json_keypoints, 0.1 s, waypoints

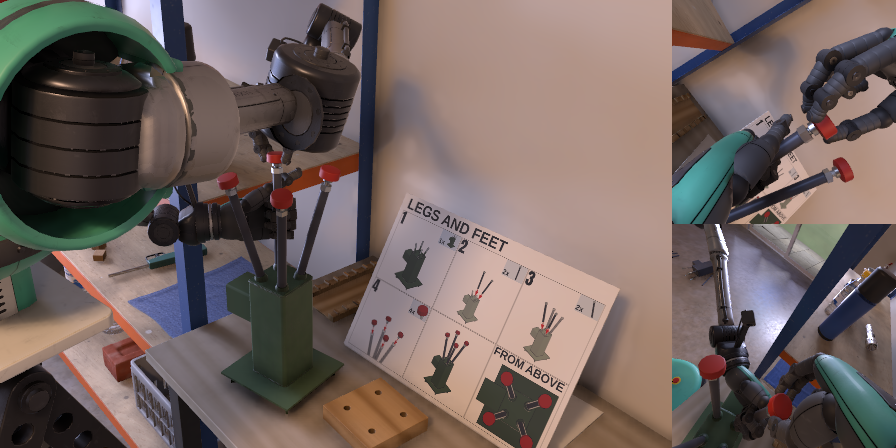R 514 82 393, -15 -15 -98, -4 99 -14, 23, tips 16 28 124, 23 66 125, 6 66 124, -10 40 63, -21 39 56. L 508 18 317, 23 -96 15, -96 -20 19, 0, tips 64 -98 78, 23 -44 57, 5 -45 54, -12 -44 54, -28 -42 61. Base. Camera -283 -741 897, 66 58 -48, 66 -75 1
{"right": {"points": [531.9, 100.3, 510.0, 515.1, 61.0, 395.8, 513.4, 103.8, 389.6], "thumb": [15.8, 28.2, 123.8], "index": [23.4, 66.4, 124.5], "middle": [5.6, 66.4, 124.2], "ring": [-9.5, 40.0, 62.8], "little": [-20.9, 39.3, 56.1]}, "left": {"points": [480.3, 133.6, 298.0, 498.0, 16.3, 318.4, 517.3, 20.2, 314.7], "thumb": [64.0, -97.6, 77.9], "index": [23.2, -43.6, 56.6], "middle": [5.1, -44.8, 53.6], "ring": [-12.1, -44.0, 53.7], "little": [-28.3, -41.8, 61.1]}, "base": [0.0, 0.0, 0.000]}

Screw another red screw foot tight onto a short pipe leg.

{"right": {"points": [530.4, 100.5, 511.0, 508.4, 69.5, 396.3, 517.5, 97.0, 390.9], "thumb": [17.8, 55.1, 113.8], "index": [21.6, 54.0, 120.8], "middle": [5.7, 55.4, 119.7], "ring": [-9.6, 40.1, 61.6], "little": [-20.4, 39.8, 54.1]}, "left": {"points": [477.6, 132.3, 300.4, 496.2, 14.5, 317.6, 515.4, 18.7, 313.9], "thumb": [64.8, -95.1, 79.9], "index": [23.3, -45.1, 56.1], "middle": [5.1, -46.6, 53.2], "ring": [-12.4, -45.9, 52.7], "little": [-28.3, -41.9, 59.5]}, "base": [-0.1, -0.7, 0.000]}
